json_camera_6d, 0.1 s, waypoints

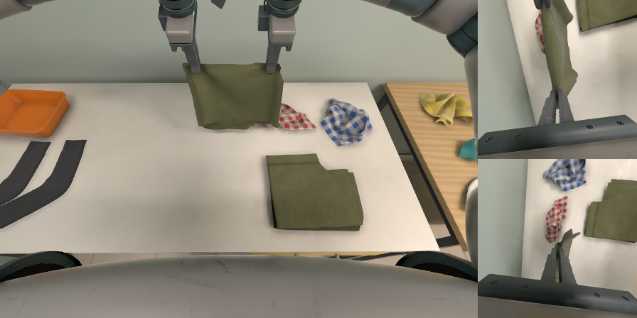R 85 -252 580, 0 29 96, 0 96 -29, 7. L -117 -252 580, 0 29 96, 0 96 -29, 7. Base. Head 0 60. Camera 1518, 0 -50 -87
{"right": {"position": [0.085, -0.252, 0.580], "rotation": [1.000, 0.001, -0.001, -0.002, 0.957, -0.291], "gripper": 0.007}, "left": {"position": [-0.117, -0.252, 0.580], "rotation": [1.000, 0.000, 0.002, 0.000, 0.957, -0.290], "gripper": 0.007}, "base": [0.000, 0.000, 0.000], "head": [-0.001, 1.046]}

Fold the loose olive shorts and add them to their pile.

{"right": {"position": [0.095, -0.304, 0.604], "rotation": [1.000, -0.003, -0.008, 0.001, 0.976, -0.216], "gripper": 0.003}, "left": {"position": [-0.106, -0.304, 0.604], "rotation": [1.000, 0.001, 0.000, -0.001, 0.976, -0.216], "gripper": 0.005}, "base": [0.000, 0.001, 0.000], "head": [-0.014, 1.043]}
